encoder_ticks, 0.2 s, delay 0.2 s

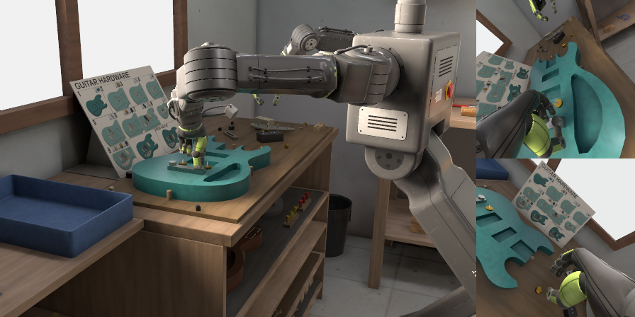R joints 88 56 -81 119 66 -72 49, 482 -177 185, 0 0 -100, 96 28 0, 27, tips 15 26 124, 24 68 125, 6 68 125, -10 40 66, -21 39 60. L joints 99 59 -117 107 103 -35 -21, 463 199 70, 0 0 -100, -51 86 0, 11, tips 18 -28 106, 18 -66 108, 7 -43 73, -10 -41 62, -22 -40 57. Torso joints 367. Base. Camera -333 1240 496, 52 -80 -29, -84 -55 1
3052,2683,1130,3398,2794,1230,2607,27,15,26,124,24,68,125,6,68,125,-10,40,66,-21,39,60,3179,2720,713,3261,3214,1653,1805,11,18,-28,106,18,-66,108,7,-43,73,-10,-41,62,-22,-40,57,367,0,0,2048

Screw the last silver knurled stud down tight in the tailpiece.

3046,2683,1126,3398,2785,1236,2609,27,15,26,124,24,68,125,6,68,125,-10,40,65,-21,39,60,3116,2745,778,3377,2745,1585,2466,11,17,-29,106,17,-65,107,7,-44,73,-10,-41,65,-21,-39,59,372,0,0,2048
